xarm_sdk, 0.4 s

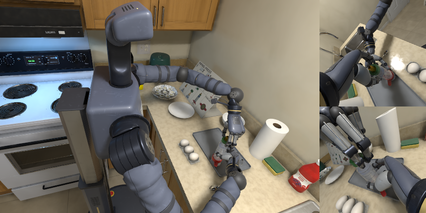R 541 -51 1021, -19 86 -47, 98 21 0, 40, tips 15 19 124, 23 74 125, 6 75 125, -10 43 56, -22 42 51. L 540 -48 1109, 0 1 -100, 17 98 1, 50, tips 15 -14 124, 24 -79 125, 6 -79 125, -10 -41 61, -22 -40 54. Base. Camera 50 -524 1719, 21 77 -61, 98 -20 9
right.set_servo_cartesian([541.0, -50.9, 1021.2, -179.6, -61.9, 101.7])
right.set_gripper_position(351)
right.move_thumb(15.0, 19.5, 124.0)
right.move_index(23.4, 73.6, 125.4)
right.move_middle(6.1, 74.7, 125.4)
right.move_ring(-10.5, 42.7, 56.1)
right.move_little(-22.2, 42.2, 50.8)
left.set_servo_cartesian([539.6, -48.2, 1108.7, 179.7, -0.3, 169.9])
left.set_gripper_position(440)
left.move_thumb(15.2, -14.4, 124.2)
left.move_index(23.7, -78.6, 125.2)
left.move_middle(6.2, -79.5, 125.4)
left.move_ring(-10.3, -40.9, 60.6)
left.move_little(-22.0, -40.2, 54.4)
base.move(0.0, 0.0, 0.0)

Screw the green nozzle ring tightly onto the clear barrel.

right.set_servo_cartesian([540.7, -51.7, 1021.3, -179.6, -61.9, 101.7])
right.set_gripper_position(222)
right.move_thumb(16.1, 39.1, 120.1)
right.move_index(22.4, 64.1, 124.2)
right.move_middle(5.9, 65.5, 123.1)
right.move_ring(-10.7, 43.0, 56.1)
right.move_little(-21.9, 42.3, 50.7)
left.set_servo_cartesian([538.1, -49.6, 1110.1, 179.9, -0.5, 207.8])
left.set_gripper_position(441)
left.move_thumb(15.4, -14.5, 124.1)
left.move_index(23.7, -78.7, 125.2)
left.move_middle(6.2, -79.6, 125.3)
left.move_ring(-10.2, -40.3, 66.3)
left.move_little(-21.6, -39.8, 58.9)
base.move(0.2, 0.0, 0.0)
